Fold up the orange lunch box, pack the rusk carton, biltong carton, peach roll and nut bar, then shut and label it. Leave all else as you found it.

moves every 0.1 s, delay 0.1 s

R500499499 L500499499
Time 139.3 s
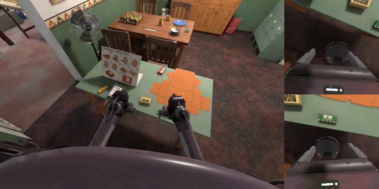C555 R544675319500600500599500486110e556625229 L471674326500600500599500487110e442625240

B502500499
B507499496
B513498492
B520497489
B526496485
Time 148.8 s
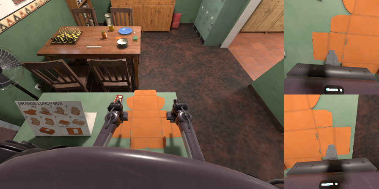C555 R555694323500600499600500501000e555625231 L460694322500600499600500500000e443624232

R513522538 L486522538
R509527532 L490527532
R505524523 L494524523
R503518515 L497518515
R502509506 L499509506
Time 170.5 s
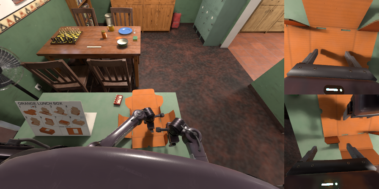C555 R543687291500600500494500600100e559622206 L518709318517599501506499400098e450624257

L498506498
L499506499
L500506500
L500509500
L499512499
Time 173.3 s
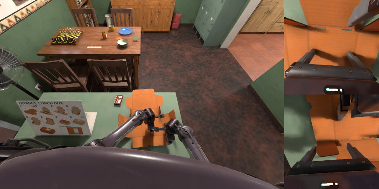C555 R543703298500600499493501600101e568624219 L519712319516599501506500400110e452623261

R498485520
R497487523
R497490525
R497493526
R497496527
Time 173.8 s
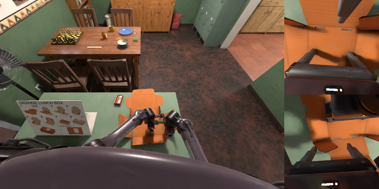C555 R542696306500600498493502600102e562625225 L519712320517599501506500400110e452623262

R497499526
R497504525
R497507523
R498509517
R499509512
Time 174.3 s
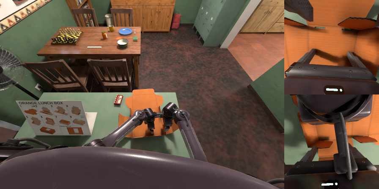C555 R540694319500600498493502600100e560625236 L519712320517599501506500400110e452623261

hold
R500506501
hold
hold
L499498498500500499490
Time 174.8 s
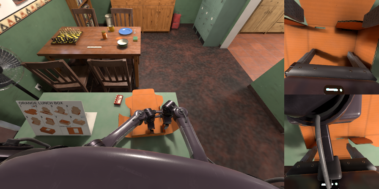C555 R540695322500600498493502600100e560625240 L519712319517599501506500400110e452623261

L500483496500499499460
L500462494500499500460
L498451487501500500460
L497453477
L497462469500500500460
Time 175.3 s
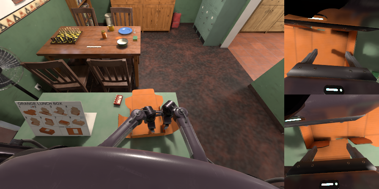C555 R539695321500600498493502600100e559625238 L518695314518598502507500400087e449625251

L499482463499500500460
L501503461499500501467
L501520472
L500531487500500500500
L500535496
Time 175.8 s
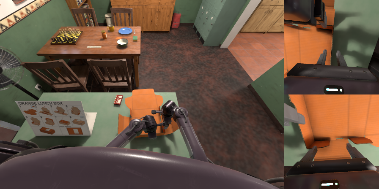C555 R539695321500600498493502600100e559625238 L518694298517599501507500400032e442625241

L500535498
L500530499
L500523499e505500505
L500512499
hold
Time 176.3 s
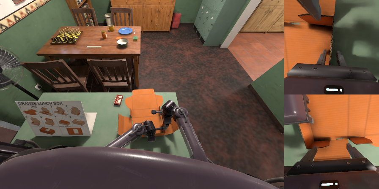C555 R539696321500600498493502600100e559625238 L518710297517599501507500400032e441625246

hold
L499500499500500500468
hold
hold
hold
hold
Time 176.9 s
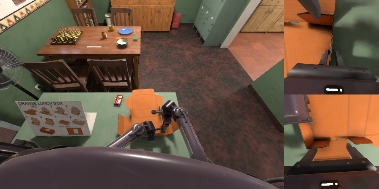C555 R539696321500600498493502600100e559625238 L518711297517598501507500400015e441625246

L500500499
L500501498
L500504498
L501508498
L501512498
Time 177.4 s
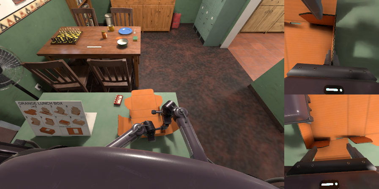C555 R539696321500600498493502600100e560625238 L518711298517598502509500400003e442625246

L500516498
L500516498
hold
L499512497
hold
R501502500
R500492503502499500500
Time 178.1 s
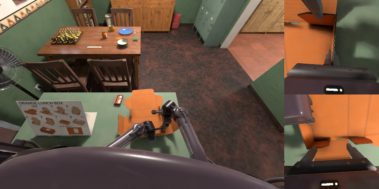C555 R540696322500600498493502600100e560625239 L519712299518598502508500400003e443625248

R499480509
R498479524502499500500
R497486539
R497493547
R496499546
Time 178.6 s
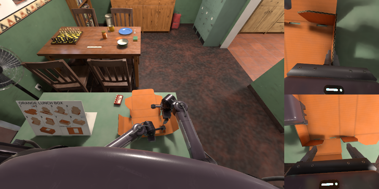C555 R538688332500600500492500600100e557623248 L519712299518598503508501400003e442625248

R497511532
R499524515
R501532504
R502534500
R502531499
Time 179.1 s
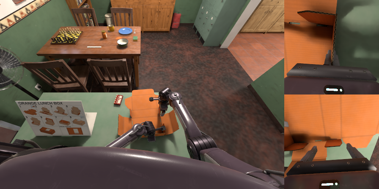C555 R537697346501600500492500600100e558616264 L519712298518598502508501400003e442625247

R501524499
R500513500
R501503499
R501500491
R502499483
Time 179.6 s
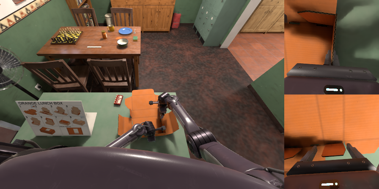C555 R537707346500600500492500600100e558614268 L519712298518598502508501400003e442625247

R502493485
R502489485
R503487482
R503486479497500500500
R504488476
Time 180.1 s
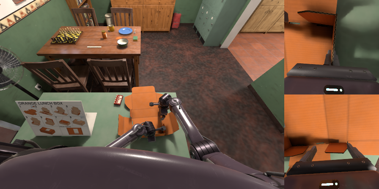C555 R537701341500600503492497600103e561619258 L519712297518598502508501400003e442625246

R504491475
R504494473
R505497472
R505501472
R504503472
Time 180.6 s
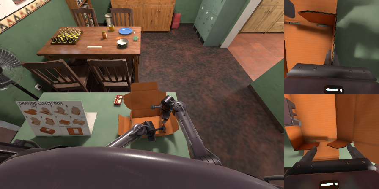C555 R538694331500600503492497600102e561623246 L519712298518598502508501400003e442625247

R503506472
R503508475
R503510481
R502509488497500500473
R501509495
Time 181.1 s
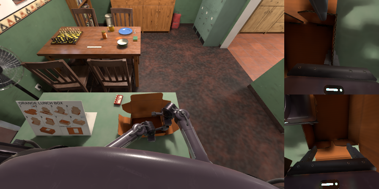C555 R539695319500600502492498600100e562625236 L519712299518598502508501400003e442625248

R501510499
R501510500
hold
hold
hold
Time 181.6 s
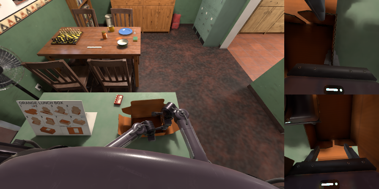C555 R539696319500600498492502600079e560625238 L519712299518598501508500400003e443625249

R501508502502499500500
hold
hold
L501501501500500500500
hold
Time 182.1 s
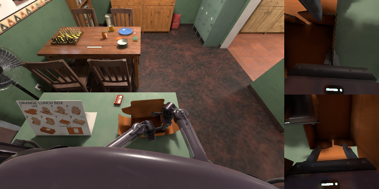C555 R539696319501600499492501600075e561625238 L519712299518598501508500400003e443625248

hold
hold
L500500500500500500500
hold
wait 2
L500500500500500500521
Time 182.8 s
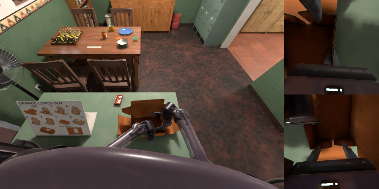C555 R539696319500600499491501600075e560625237 L519712299518598501508499400003e443625248

hold
hold
hold
hold
hold
L500500501500500500506
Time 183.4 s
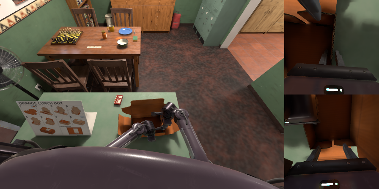C555 R539696319500600499492501600075e561625237 L519712298518598501508499400024e443625247

L499495500501501501500
L497485499
L496473498
L495461498500500500526
L491456500500496500500
